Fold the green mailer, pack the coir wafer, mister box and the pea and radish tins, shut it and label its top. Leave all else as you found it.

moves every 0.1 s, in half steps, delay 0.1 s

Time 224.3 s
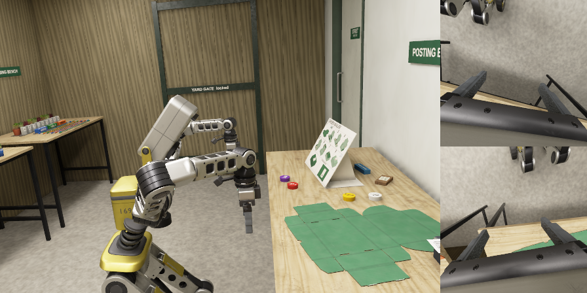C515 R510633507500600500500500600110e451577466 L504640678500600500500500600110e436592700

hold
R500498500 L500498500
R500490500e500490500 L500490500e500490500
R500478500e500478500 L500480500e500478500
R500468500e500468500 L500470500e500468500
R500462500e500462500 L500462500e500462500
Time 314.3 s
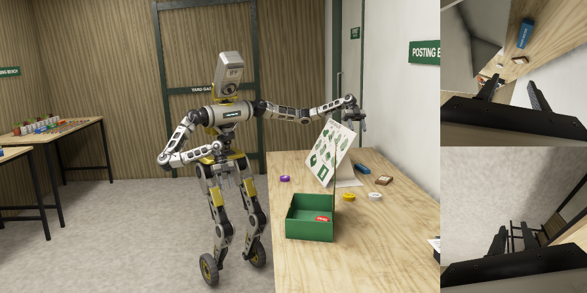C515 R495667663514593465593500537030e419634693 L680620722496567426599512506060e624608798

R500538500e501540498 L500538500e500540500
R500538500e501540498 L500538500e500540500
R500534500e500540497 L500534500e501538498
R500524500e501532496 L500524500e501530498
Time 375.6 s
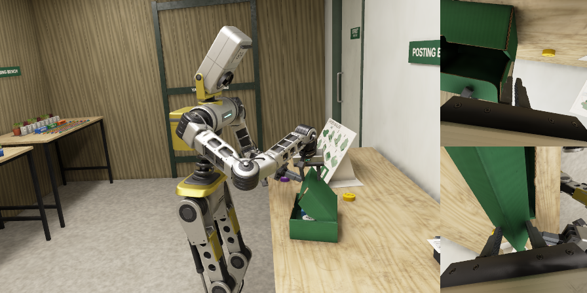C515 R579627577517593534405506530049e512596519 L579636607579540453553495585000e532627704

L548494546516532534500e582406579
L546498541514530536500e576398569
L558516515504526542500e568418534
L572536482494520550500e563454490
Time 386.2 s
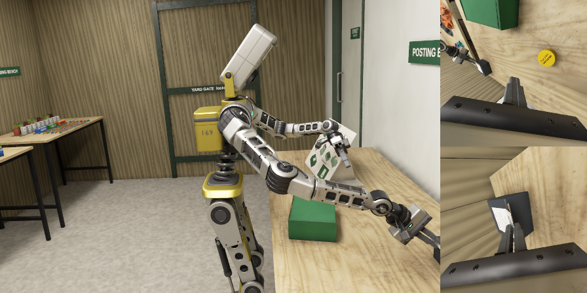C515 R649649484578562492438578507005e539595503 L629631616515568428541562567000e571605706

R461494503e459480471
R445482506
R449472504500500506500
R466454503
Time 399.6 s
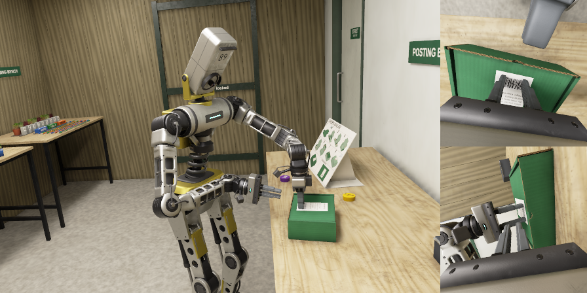C515 R548639574594517471483598505014e440629545 L567651569504600499528500596034e567601641

R478464455500500500540 L495436519500500500527
R476454438500500500535 L491426545
R483452431500500500540 L483442570500500500525e531482557
R488452427500500500534 L480458585e538470573
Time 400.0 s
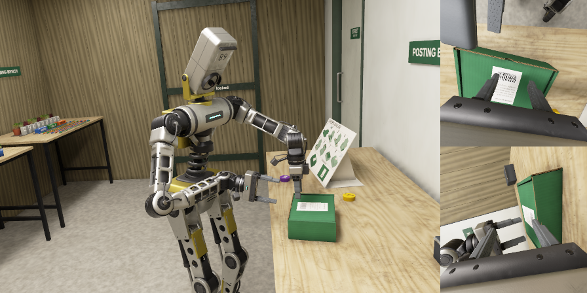C515 R543630562594517471483598505094e434622535 L564638578504600498528500596086e573597649

R490454431 L481464591502500501524e535462579
R493470458 L480466593e530458580
L480470585e524458577
R500500500 L488482555
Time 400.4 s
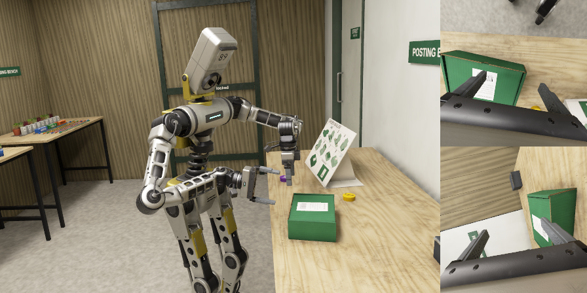C515 R542623553594517471483598505110e431615528 L560631597504600498528500596110e580588666

L495494522
L499500502
hold
hold
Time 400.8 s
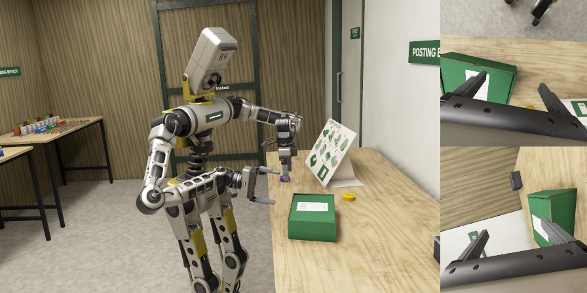C515 R542623553594517471483598505110e431616528 L560630599504600499528500596110e580587668

hold
hold
hold
hold
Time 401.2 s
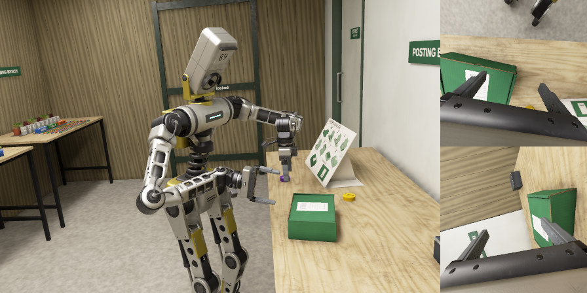C515 R542623553594517471483598505110e431616528 L560630599504600499528500596110e580587668

hold
hold
hold
hold
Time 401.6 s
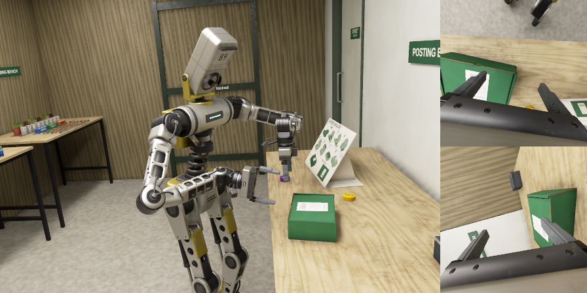C515 R542623553594517471483598505110e431616528 L560630599504600499528500596110e580587668

done
